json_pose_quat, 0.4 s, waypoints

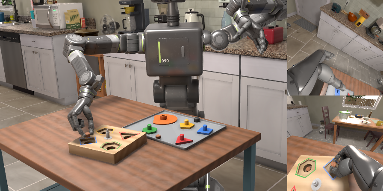R 691 -276 71, 37 38 -85, 76 -65 4, 8, tips 16 29 125, 15 61 126, 7 44 71, -10 41 63, -22 40 57. L 394 332 340, 79 -30 -53, -11 -93 36, 96, tips 15 12 123, 21 -106 124, 4 -106 125, -13 -107 122, -28 -104 102. Base. Camera 1944 170 595, -94 -17 -29, -16 99 -6
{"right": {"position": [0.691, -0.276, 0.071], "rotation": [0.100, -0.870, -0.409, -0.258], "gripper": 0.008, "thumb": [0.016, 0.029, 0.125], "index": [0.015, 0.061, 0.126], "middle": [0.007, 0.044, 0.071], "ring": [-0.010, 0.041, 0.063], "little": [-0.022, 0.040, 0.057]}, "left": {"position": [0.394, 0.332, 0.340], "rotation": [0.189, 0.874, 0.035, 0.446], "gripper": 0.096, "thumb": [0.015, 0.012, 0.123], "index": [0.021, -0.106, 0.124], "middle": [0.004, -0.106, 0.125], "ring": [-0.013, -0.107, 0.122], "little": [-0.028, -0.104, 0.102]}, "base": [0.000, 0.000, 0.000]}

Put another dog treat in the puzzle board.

{"right": {"position": [0.690, -0.277, 0.049], "rotation": [0.100, -0.870, -0.409, -0.257], "gripper": 0.000, "thumb": [0.016, 0.033, 0.123], "index": [0.015, 0.058, 0.125], "little": [-0.021, 0.040, 0.057]}}
